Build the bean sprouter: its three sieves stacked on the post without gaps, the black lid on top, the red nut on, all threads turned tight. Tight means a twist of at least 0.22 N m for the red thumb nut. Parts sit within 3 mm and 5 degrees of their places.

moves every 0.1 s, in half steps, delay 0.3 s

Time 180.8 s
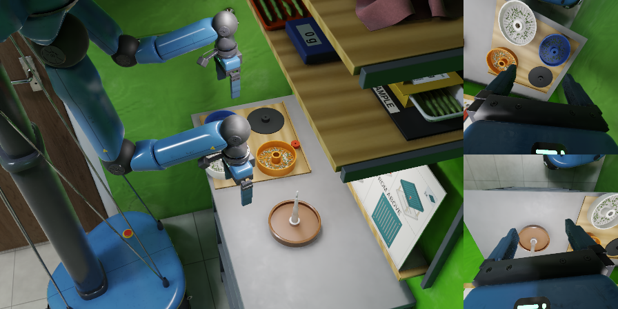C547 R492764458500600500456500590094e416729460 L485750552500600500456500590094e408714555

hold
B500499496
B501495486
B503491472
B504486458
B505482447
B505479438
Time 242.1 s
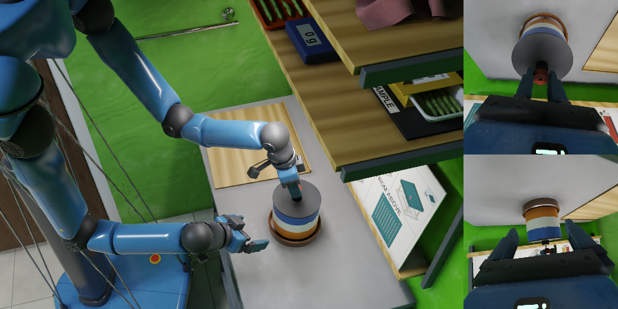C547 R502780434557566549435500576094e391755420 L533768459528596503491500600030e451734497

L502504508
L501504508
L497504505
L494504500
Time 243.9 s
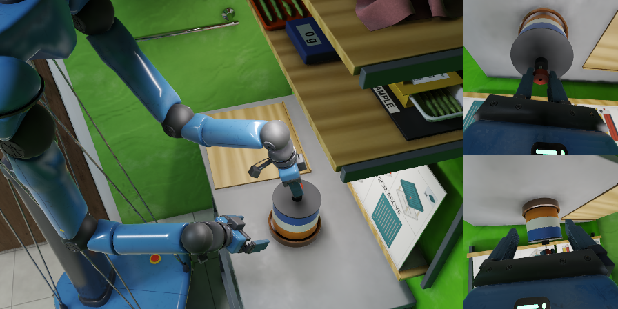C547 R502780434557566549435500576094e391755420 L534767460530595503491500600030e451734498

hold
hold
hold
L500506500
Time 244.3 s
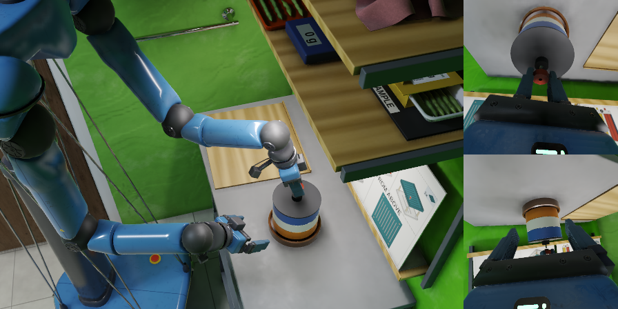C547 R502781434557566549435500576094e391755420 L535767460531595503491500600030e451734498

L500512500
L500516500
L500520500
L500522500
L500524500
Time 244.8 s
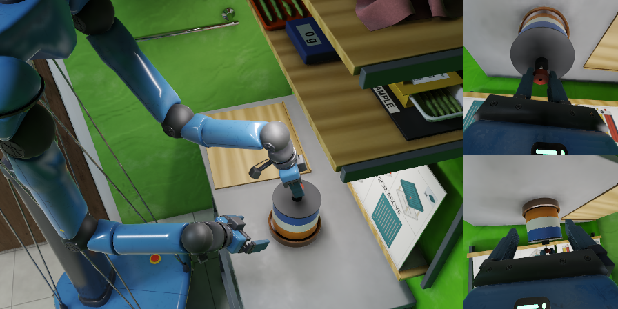C547 R502780434557566549435500576094e391755420 L535768460531595503491500600030e451734498

L500526500
hold
hold
L500516500
L500506500
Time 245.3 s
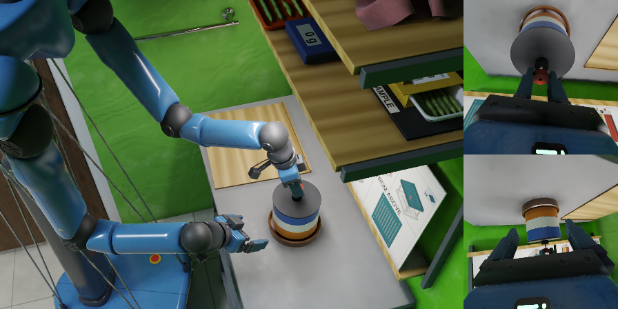C547 R502780434557566549435500576094e391755420 L535768460532595502491501600030e450734498

L498500501
L497496499
L496500499
L496504499
L498508501
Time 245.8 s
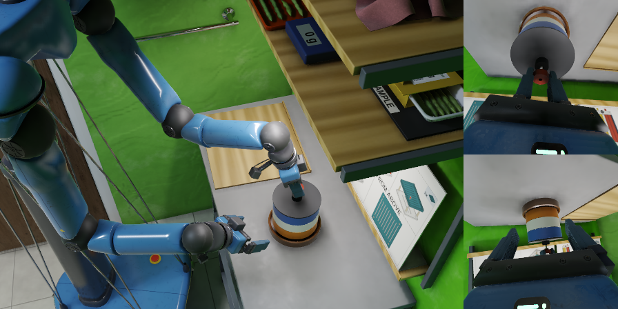C547 R503781434557566549435500576094e391755420 L535768460531595503491500600030e451735498

L500506500
L500504500
hold
hold
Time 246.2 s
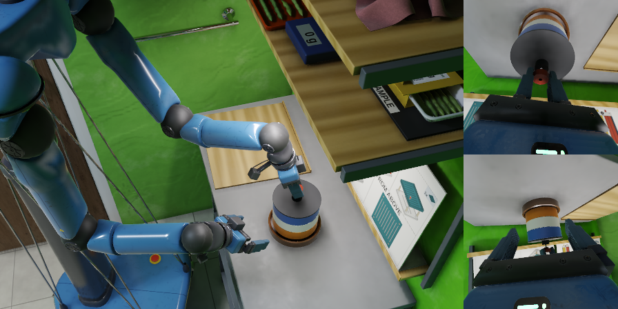C547 R502780434557566549435500576094e391755420 L534769460531595503491500600030e450735498

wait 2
L500504500
L500508500
L500508500
L500506500
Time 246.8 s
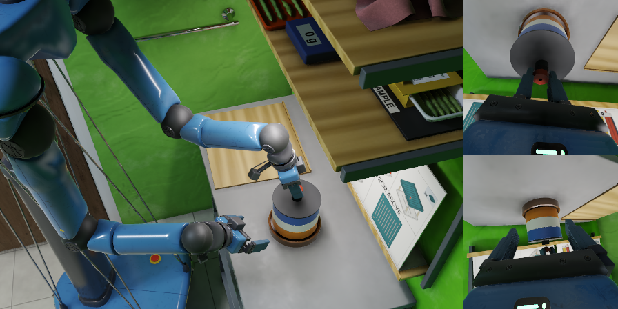C547 R502781434557566549435500576094e391755420 L534769460531595503491500600030e450735498

hold
hold
hold
L500504500500500500512
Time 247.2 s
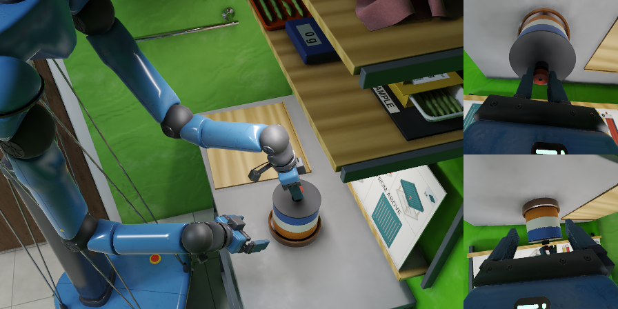C547 R502780434557566549435500576094e391755420 L534771460531595503491500600030e450735498

hold
hold
hold
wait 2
R501504504499500503460 L498498501499500503500
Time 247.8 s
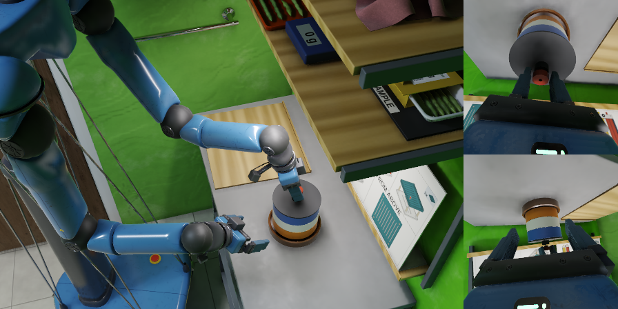C547 R502781434557566549435500576094e391755420 L534771460531595503491500600042e450735498

R506510506497500503460 L498498501499500509500
R517524513492500509460 L500500500499500515500
R530542522486500515460 L500502500497500524500
R541556529483500520460 L500500500497500528500
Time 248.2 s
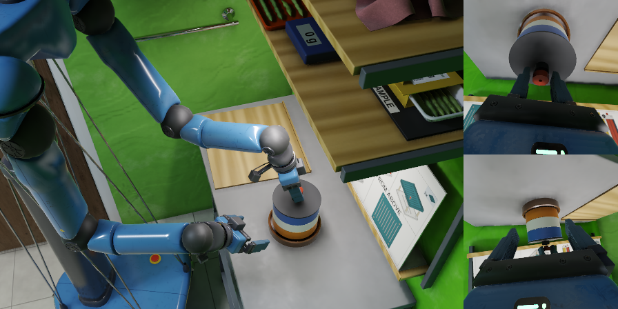C547 R503781434556567549435500576094e392755420 L534771460529596502491500600042e451734498

R545564536480500523460 L500498500499500528500
R543564534480500523473 L498500501499500521500
R535556529485500518500 L498500501499500515500
R526546521489500512500 L498498501499500511500
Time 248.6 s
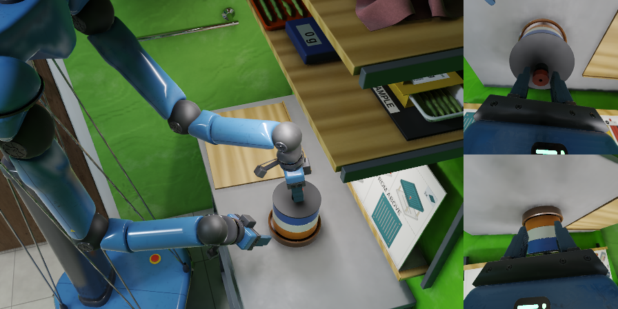C547 R510791440547578541435500576039e405754420 L534771460512599501491500600042e459727496

R518536515
R509526510 L498500501499486503500
R503520503 L499500498498460501500
R500514500 L500498500500436500500
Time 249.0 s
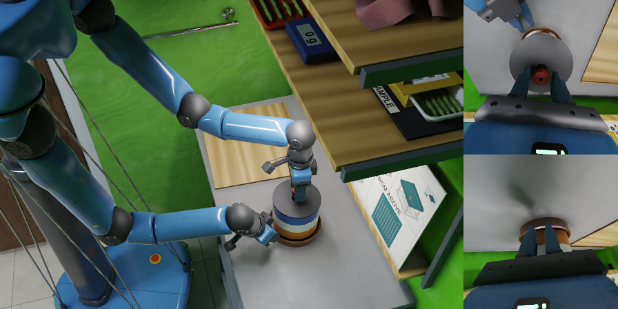C547 R518803446537587533435500576020e416751422 L534771460501600500491500600042e463723496

R500516500 L500500500500416500500
L503502501500404500500
L504504501500402500500
L504502499500402500500
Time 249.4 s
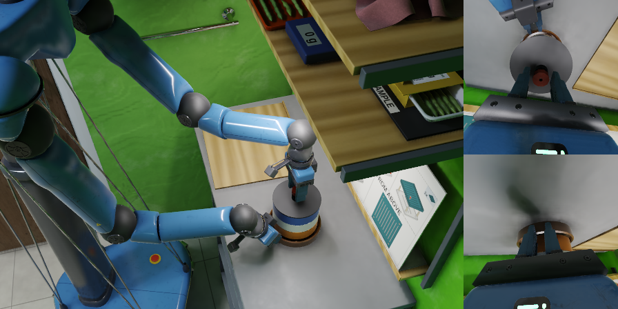C547 R518806446539586533435500576020e417751422 L533771460500600500456500590042e463722496

L504502499500400500500
L504502499500400500500
L504502499498402501500
L504502501498402501500
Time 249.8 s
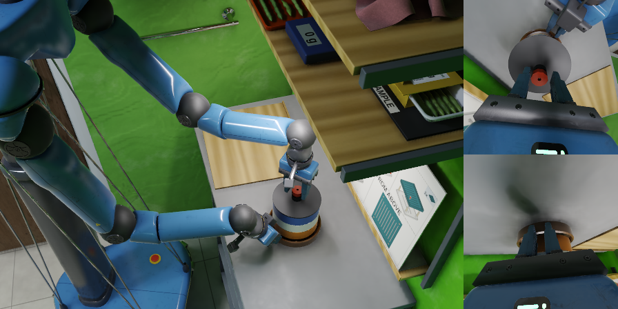C547 R518806446539586533435501576019e416751422 L533771460501600500407500536042e463723496

L504502501501400502500
L504500499501410502460
L502500499500426500460
L503502501500448500460
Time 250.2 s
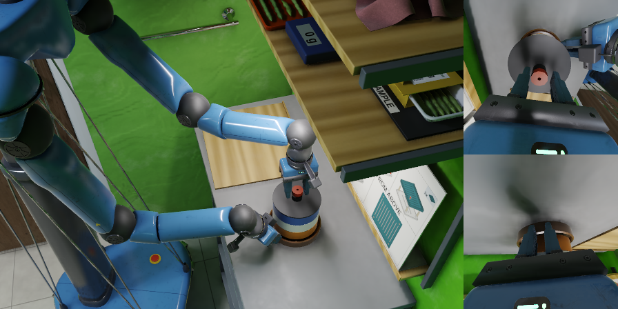C547 R518806446539586533435501576020e416751422 L533771460500600500407500462042e463722496

R500516500 L503504501500476500500
L504502501500494500460
L501502497
hold
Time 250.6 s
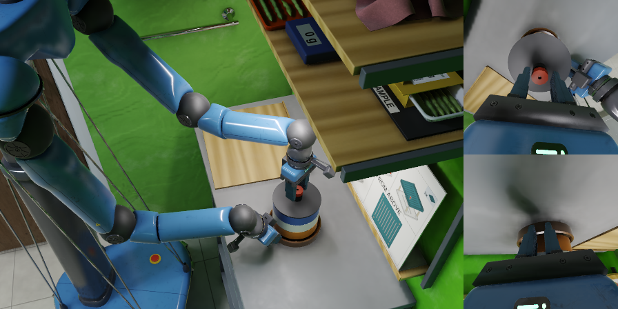C547 R518806446539586533435501576019e416751422 L534771460500600500436500423033e463722496

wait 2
L501502497500530500500
L501502497500560500500
L501502497501584502500
L501502497501602502500
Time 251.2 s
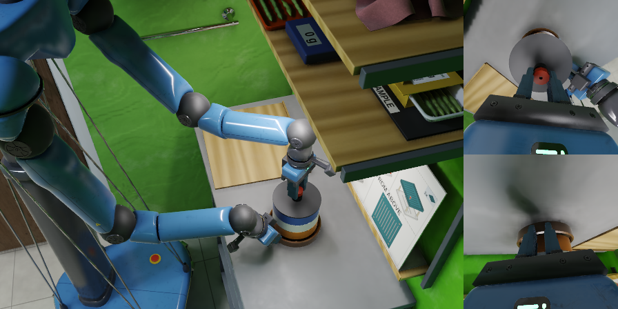C547 R518806446539586533435501576019e416751422 L534771460500600500435500424030e463722496

L501502497500608500500
L499502496500610500500
L499502496500610500500
L499502496500610500500
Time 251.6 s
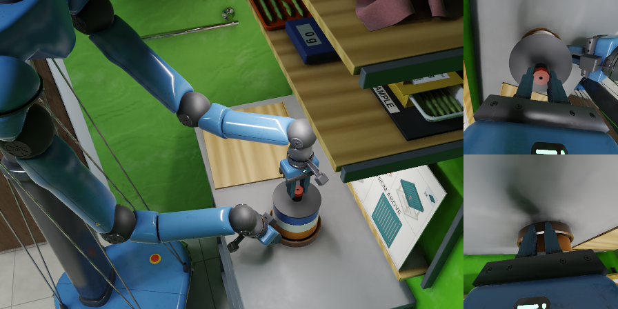C547 R518806446539586533435501576019e416751422 L534771460500600500402500480030e463722496

L497502497500610500500
L497502497500608500500
L497502497500610500500
L497502497500610500500
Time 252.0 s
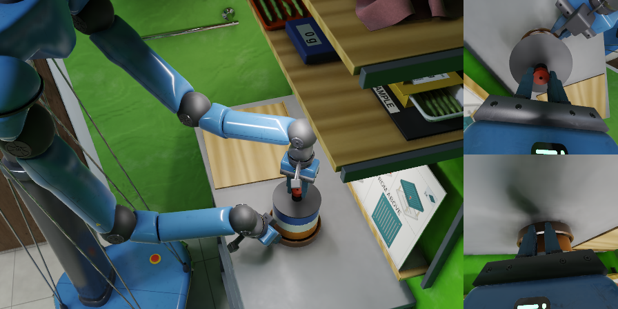C547 R518806446539586533435501576019e416751422 L534771460500600500418500558030e463722496

L495502497500610500500
L496502499500610500500
L496502499500610500500
L496502499500610500500
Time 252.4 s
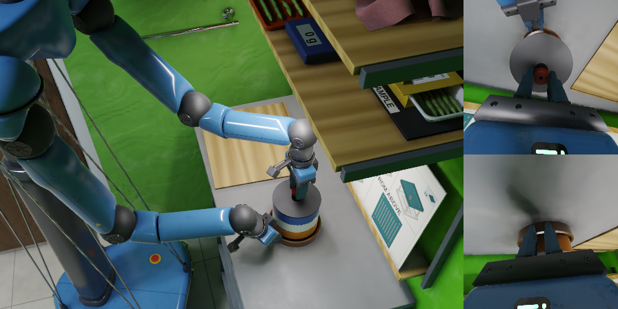C547 R518806446539586533434500576019e416751422 L534771460500600500485500599030e464722496

L496502499500608500500
L496504501502608499500
L496504501502610499500
L496504501502610499500
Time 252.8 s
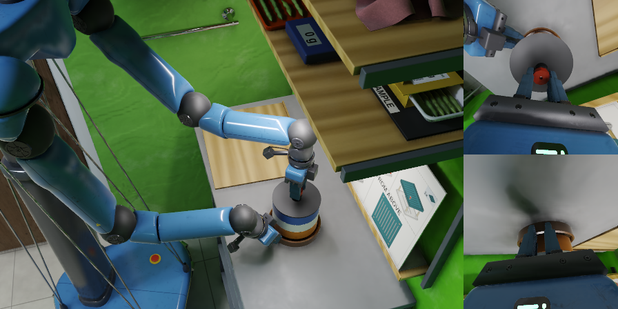C547 R518806446539586533434500575019e416751422 L534771460500600500562500578030e463722496

L499504503502610499500
L499504503502610499500
L499504503500608500500
L501504502500608500500
